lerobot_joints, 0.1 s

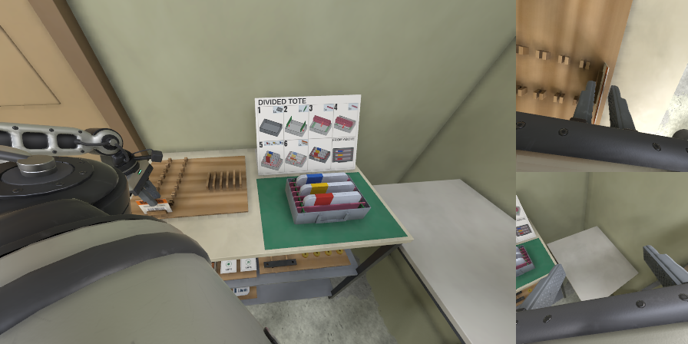R joints 19 110 36 116 -77 76 9, 377 -330 559, 87 4 -50, 27 -88 39, 110. L joints 69 130 -103 116 -78 55 -65, 136 519 77, 11 -15 -98, -68 -73 4, 20. Torso joints 444. Base. Head 42 43. Camera 102 55 501, 55 49 -68, 67 -75 0
{"right_j1.pos": 18.9, "right_j2.pos": 110.5, "right_j3.pos": 36.2, "right_j4.pos": 116.4, "right_j5.pos": -77.1, "right_j6.pos": 75.7, "right_j7.pos": 9.1, "right_grip.pos": 100, "left_j1.pos": 69.3, "left_j2.pos": 129.9, "left_j3.pos": -103.0, "left_j4.pos": 115.7, "left_j5.pos": -78.3, "left_j6.pos": 55.2, "left_j7.pos": -64.7, "left_grip.pos": 18, "t1.pos": 444.4, "forward.pos": 0.0, "left.pos": 0.0, "turn_left.pos": 0.0, "pan.pos": 41.8, "tilt.pos": 42.9}

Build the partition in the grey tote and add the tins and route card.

{"right_j1.pos": 18.9, "right_j2.pos": 110.4, "right_j3.pos": 36.2, "right_j4.pos": 116.4, "right_j5.pos": -77.1, "right_j6.pos": 75.7, "right_j7.pos": 9.1, "right_grip.pos": 100, "left_j1.pos": 69.4, "left_j2.pos": 129.7, "left_j3.pos": -103.5, "left_j4.pos": 115.7, "left_j5.pos": -78.6, "left_j6.pos": 54.7, "left_j7.pos": -64.6, "left_grip.pos": 18, "t1.pos": 444.4, "forward.pos": -0.4, "left.pos": 0.0, "turn_left.pos": 0.0, "pan.pos": 41.6, "tilt.pos": 42.9}
